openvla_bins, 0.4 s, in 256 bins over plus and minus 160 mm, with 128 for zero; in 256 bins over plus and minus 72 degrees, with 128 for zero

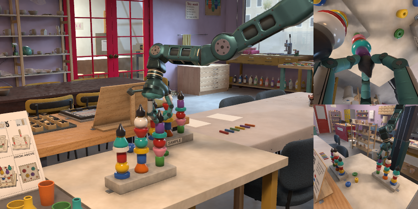R 9 50 1411, 14 91 39, 49 -41 77, 27, tips 0 -21 151, 19 11 152, -19 11 152. Base. Camera 549, -1 -98 -19

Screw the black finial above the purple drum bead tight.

128 127 128 127 121 127 21 128 111 139 147 139 147 108 139 147 128 128 128
